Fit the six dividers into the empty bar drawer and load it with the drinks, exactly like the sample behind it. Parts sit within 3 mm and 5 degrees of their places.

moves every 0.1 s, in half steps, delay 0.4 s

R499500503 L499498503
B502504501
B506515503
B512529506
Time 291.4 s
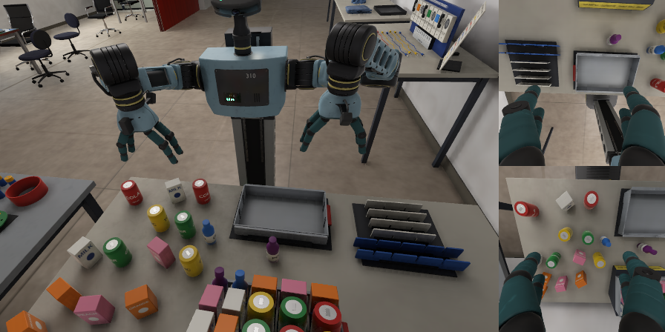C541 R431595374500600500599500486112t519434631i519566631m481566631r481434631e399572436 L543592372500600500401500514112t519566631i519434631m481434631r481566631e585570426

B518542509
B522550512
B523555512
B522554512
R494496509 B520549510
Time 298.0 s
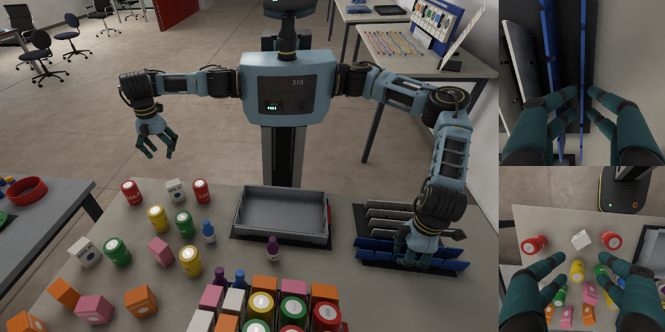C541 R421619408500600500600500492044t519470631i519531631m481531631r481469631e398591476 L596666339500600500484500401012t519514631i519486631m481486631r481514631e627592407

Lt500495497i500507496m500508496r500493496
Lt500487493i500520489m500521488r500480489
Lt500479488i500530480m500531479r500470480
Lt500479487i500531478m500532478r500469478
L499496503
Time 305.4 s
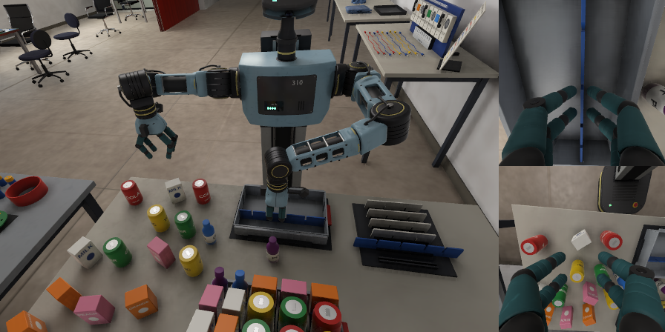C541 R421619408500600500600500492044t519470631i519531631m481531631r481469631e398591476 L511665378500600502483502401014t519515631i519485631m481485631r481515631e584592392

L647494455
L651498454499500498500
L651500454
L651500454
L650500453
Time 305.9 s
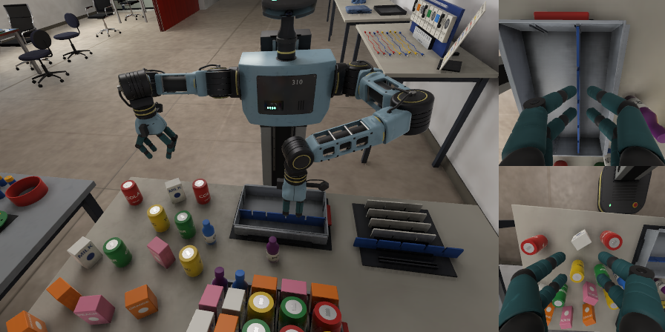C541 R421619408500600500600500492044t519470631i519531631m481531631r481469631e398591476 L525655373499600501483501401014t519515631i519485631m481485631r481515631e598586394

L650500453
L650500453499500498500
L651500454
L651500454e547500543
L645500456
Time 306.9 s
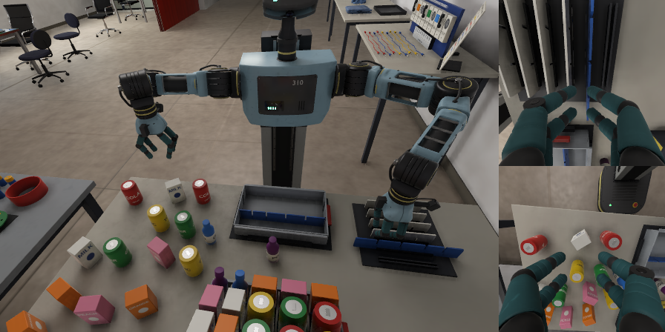C541 R421619408500600500600500492044t519470631i519531631m481531631r481469631e398592476 L587655353499600501483501401014t519515631i519485631m481485631r481515631e633587413

L509504499
hold
L501500502497500499500
hold
hold
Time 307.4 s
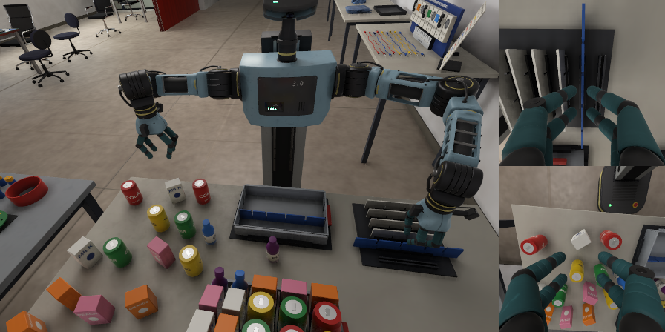C541 R421619408500600500600500492044t519470631i519531631m481531631r481469631e398592476 L604657347499600501483501401014t519515631i519485631m481485631r481515631e636589416

L499508503
L499520503
L499536503
L499544503
L498540501
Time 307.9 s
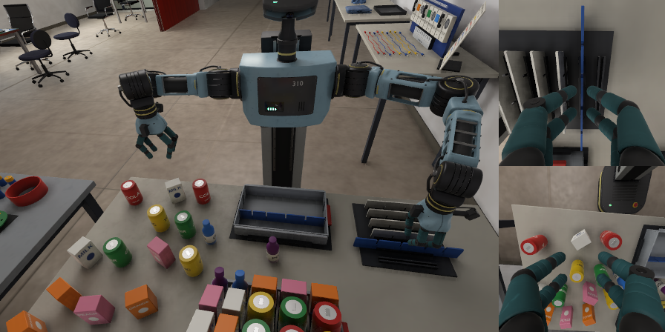C541 R421619408500600500600500492044t519470631i519531631m481531631r481469631e398592476 L604657347500600500483500401014t519515631i519485631m481485631r481515631e636589416

L499530503
L501516502
hold
hold
hold
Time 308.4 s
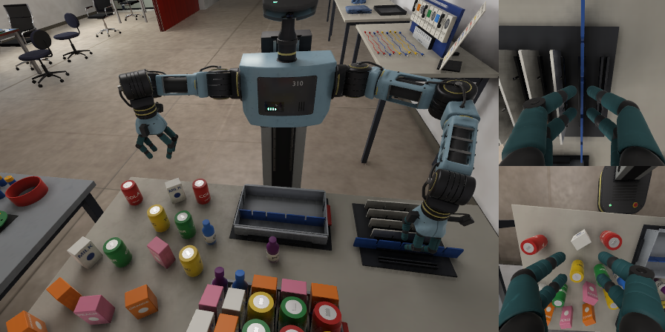C541 R421619408500600500600500492044t519470631i519531631m481531631r481469631e398592476 L604663347500600500483500401014t519515631i519485631m481485631r481515631e636591415

Lt500496500i500504500m500505500r500496500
hold
Li500504500m500505500r500496500
Lt500496500i500505500m500505500r500496500
Lm500505500r500496500
Lt500496500i500505500m500505500r500496500
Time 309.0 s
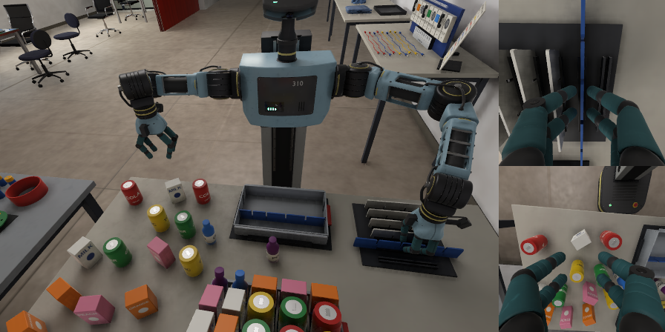C541 R421619408500600500600500492044t519470631i519531631m481531631r481469631e398592476 L604666347500600500483500401012t519514631i519486631m481486631r481514631e635592415

Lt500501500i500501500m500501499r500499500
Lt500492496i500512494m500514493r500488494
Lt500484492i500524486m500525485r500476486
Lt500479487i500531478m500532477r500468478
L499496503t500480488i500530479m500531478r500469479
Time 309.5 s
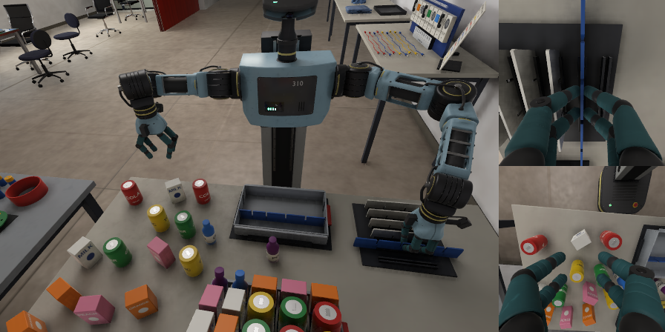C541 R421619408500600500600500492044t519470631i519531631m481531631r481469631e398592476 L604666347500600500483500401001t519509631i519491631m481492632r481509631e635592415

L499480503
L498458504t500481489
L488428508500510500500
L474408515500526500500e502468503
L453420526500548500500e500472500
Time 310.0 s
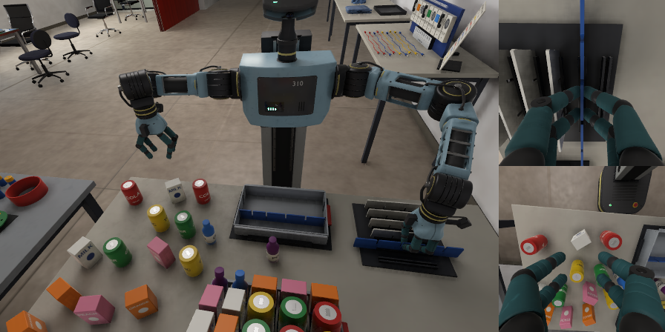C541 R421619408500600500600500492044t519470631i519531631m481531631r481469631e398592476 L604665347500600500483500401000t519507630i519493630m481494630r481507630e635592415

Re501496502 L433448536499568498500e495476496
L420476542499580498500
L415492545501586497500
L413496547502588499500
L413498547502588499500
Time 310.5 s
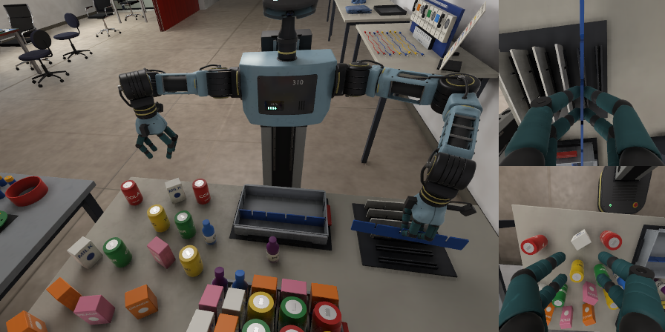C541 R421619408500600500600500492044t519470631i519531631m481531631r481469631e398591476 L599651350500600499467499406000t519507630i519493630m481494630r481507630e637587417

L416500547500586500500
L416500547500586500500
L416500547500586500500
L415498545502586499500e466490470
L415498545502586499500
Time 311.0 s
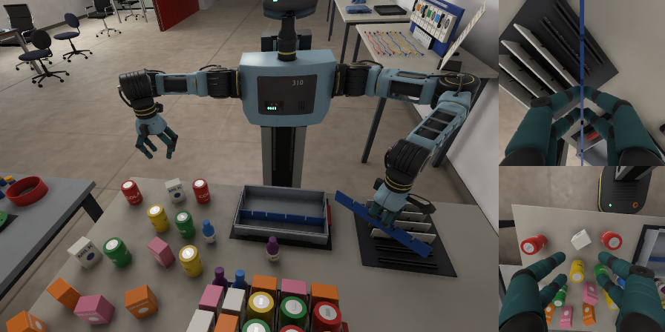C541 R421619408500600500600500492044t519470631i519531631m481531631r481469631e398591476 L581650359501600499418500442000t519507630i519493630m481494630r481507630e634586414

L415500545502586499500
L415500545500586500500
L416500547500586500500
L416498547500586500500
L416498547501586497500
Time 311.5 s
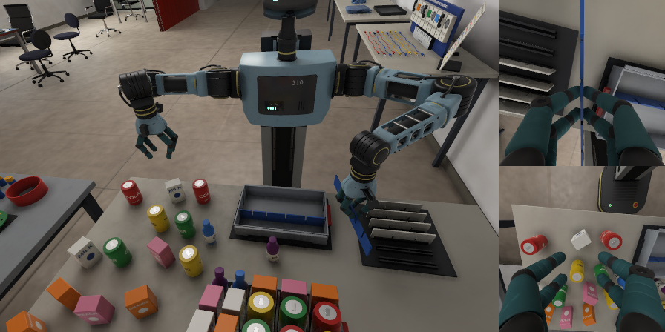C541 R421619408500600500600500492044t519470631i519531631m481531631r481469631e398591476 L563650368502600498400502501000t519507630i519493630m481494630r481507630e628585409

L416500547501586497500
L415500545501586497500e431496466
L415500545502586499500e428492470
L416498547502586499500
L416498547501586497500
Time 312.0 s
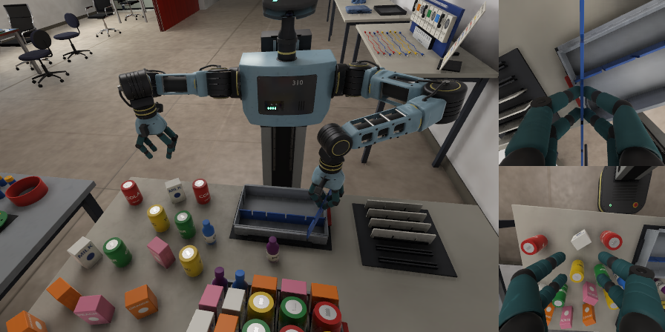C541 R421619408500600500600500492044t519470631i519531631m481531631r481469631e398591476 L545650377502600497420503560000t519507630i519493630m481494630r481507630e618584402

L418498546501584497500
L421500544501580497500
L428500540502574499500
L444504531500558500500
L462508522500540500500
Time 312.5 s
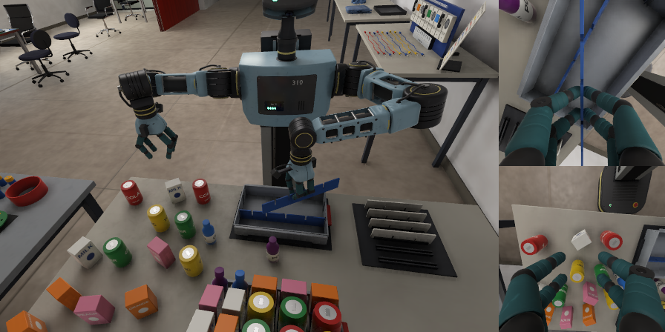C541 R421619408500600500600500492044t519470631i519531631m481531631r481469631e398591476 L527650387503600496470504595000t519507630i519493630m481494630r481507630e603583395

L481508515500522500500
hold
L500502504
hold
hold
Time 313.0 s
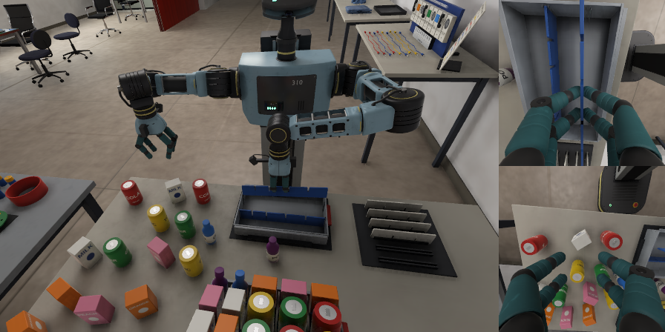C541 R420619408500600500600500492044t519470631i519531631m481531631r481469631e398591476 L514651393503600496514504599000t519507630i519493630m481494630r481507630e589584393

hold
L503500498503500501500
L504502495506502498500
L504506495
L502510499
L498510501
L495508503
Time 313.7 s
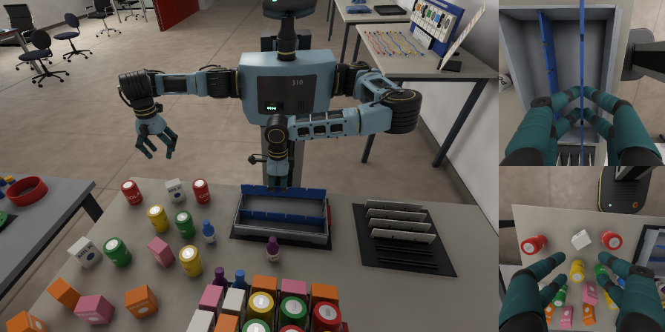C541 R421619408500600500600500492044t519470631i519531631m481531631r481469631e398591476 L514651394502600496517503598000t519507630i519493630m481494630r481507630e588584392

L498506504
L498506504501500502500
L499510503
L499514503500500504500
L501522502
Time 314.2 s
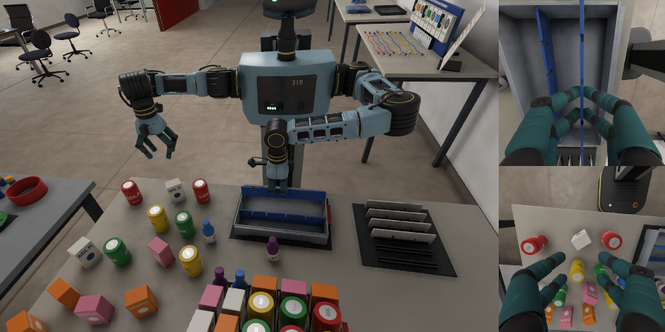C541 R421619408500600500600500492044t519470631i519531631m481531631r481469631e398591476 L513653393503600499518501598000t519507629i519493630m481494630r481507630e587586392

L499530503500500504500t500482490r500469478
L499538503
L498544504
L498548504t500481489r500470479
L497556502
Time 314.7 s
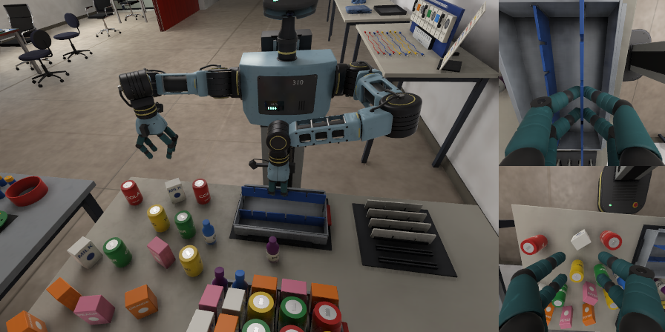C541 R421619408500600500600500492044t519470631i519531631m481531631r481469631e398591476 L514655393501600499518501598000t519507629i519493630m481494630r481507630e588587392

L497556502
L498550501
hold
Lt500482491r500472482
hold
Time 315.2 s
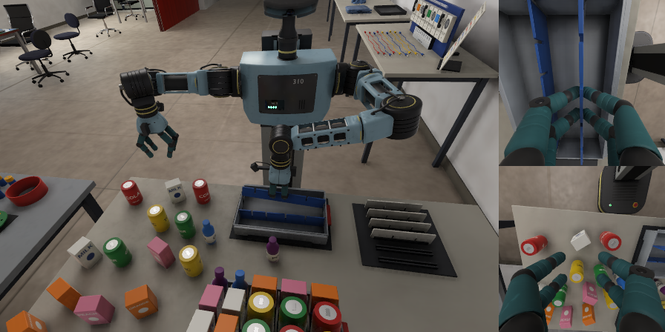C541 R421619409500600500600500492044t519470631i519531631m481531631r481469631e398591476 L514659393499600499518502598000t518506628i519493629m481493630r481506629e589589392

hold
L500526500
L500512500
L500502500
L501492502501500497500
L499484503500500493500
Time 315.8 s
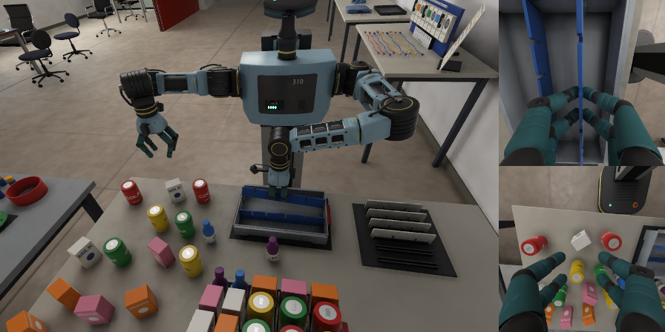C541 R421619409500600500600500492044t519470631i519531631m481531631r481469631e398591476 L514661393500600498518502598000t518506628i519493629m481493630r481506628e588590392

L499478503498500489500
L499476503498500489500
L502482503497500492500
hold
hold
